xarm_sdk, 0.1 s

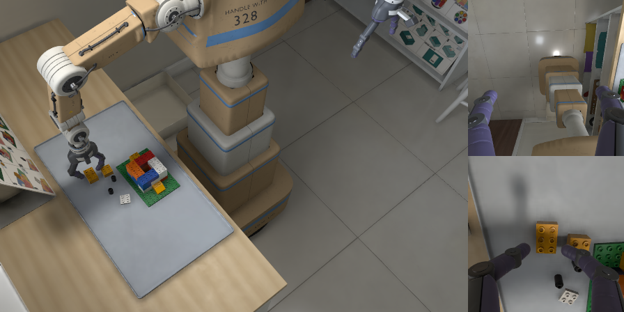R -15 -583 50, 0 1 -100, 7 100 1, 40, tips 0 -29 146, 0 28 147. L 383 143 538, 0 0 -100, 0 -100 0, 126, tips 0 75 146, 0 -74 147. Base. Camera 878 -799 1458, -39 38 -84, 62 78 6
right.set_servo_cartesian([-15.4, -582.7, 49.6, 179.6, -0.1, 176.2])
right.set_gripper_position(271)
right.move_thumb(0.0, -28.8, 145.8)
right.move_index(0.0, 28.0, 146.6)
left.set_servo_cartesian([383.3, 142.7, 537.7, -179.9, 0.1, 0.0])
left.set_gripper_position(850)
left.move_thumb(0.0, 74.6, 146.0)
left.move_index(0.0, -74.0, 146.5)
base.move(0.0, 0.0, 0.0)

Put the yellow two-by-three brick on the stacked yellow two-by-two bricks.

right.set_servo_cartesian([-14.8, -582.1, 40.1, 179.7, -0.1, 176.2])
right.set_gripper_position(272)
right.move_thumb(0.0, -28.6, 146.0)
right.move_index(0.0, 28.7, 146.5)
left.set_servo_cartesian([383.3, 142.6, 537.7, -180.0, 0.1, 0.0])
